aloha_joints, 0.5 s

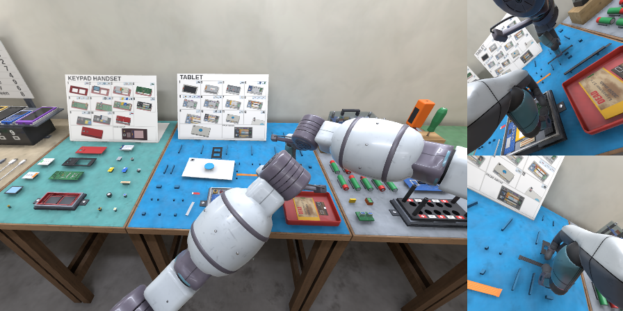R joints 107 40 -90 86 45 -60 69, 915 -190 15, 5 4 -100, 99 -16 4, 3, tips 24 41 133, 27 75 135, 9 54 93. L joints 64 3 -44 108 -9 -108 41, 703 -74 30, 3 14 -99, -100 -8 -4, 0, tips 24 -45 134, 27 -68 136, 9 -55 79. Torso joints 393. Base. Camera 237 3 555, 80 3 -60, 4 -100 0
[1.118, 0.056, -0.772, 1.879, -0.150, -1.880, 0.722, 0.00, 0.024, -0.045, 0.134, 0.027, -0.068, 0.136, 0.009, -0.055, 0.079, 1.876, 0.698, -1.568, 1.494, 0.784, -1.040, 1.203, 0.02, 0.024, 0.041, 0.133, 0.027, 0.075, 0.135, 0.009, 0.054, 0.093, 0.393, 0.000, 0.000, 0.000]

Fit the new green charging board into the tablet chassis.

[1.106, 0.057, -0.769, 1.875, -0.151, -1.865, 0.730, 0.00, 0.025, -0.048, 0.132, 0.028, -0.066, 0.134, 0.009, -0.055, 0.082, 1.876, 0.697, -1.568, 1.494, 0.784, -1.040, 1.203, 0.02, 0.024, 0.041, 0.133, 0.027, 0.075, 0.135, 0.009, 0.054, 0.093, 0.393, 0.000, 0.000, 0.000]
